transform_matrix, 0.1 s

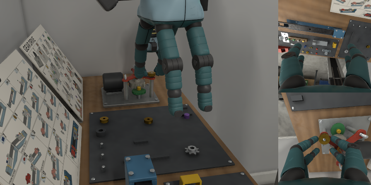R 290 -443 960, 0 0 -100, 98 -20 0, 29, tips 19 -23 131, 19 23 131, -19 22 131, -19 -22 131. L 489 163 1156, 0 0 -100, 0 -100 0, 112, tips 19 66 131, 19 -66 131, -19 -66 131, -19 66 131. Base. Camera 627 473 1286, -28 -88 -39, -95 31 -2
right matrix: 0.201 0.980 0.001 0.290 0.980 -0.201 0.001 -0.443 0.001 0.001 -1.000 0.960; gripper: 0.029; thumb: 0.019 -0.023 0.131; index: 0.019 0.023 0.131; middle: -0.019 0.022 0.131; ring: -0.019 -0.022 0.131
left matrix: 1.000 0.000 -0.002 0.489 0.000 -1.000 0.001 0.163 -0.002 -0.001 -1.000 1.156; gripper: 0.112; thumb: 0.019 0.066 0.131; index: 0.019 -0.066 0.131; middle: -0.019 -0.066 0.131; ring: -0.019 0.066 0.131
base: 0.000 0.000 0.000

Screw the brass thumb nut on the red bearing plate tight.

right matrix: -0.421 0.907 -0.001 0.301 0.907 0.421 0.002 -0.441 0.002 0.000 -1.000 0.961; middle: -0.019 0.023 0.131; ring: -0.019 -0.023 0.131
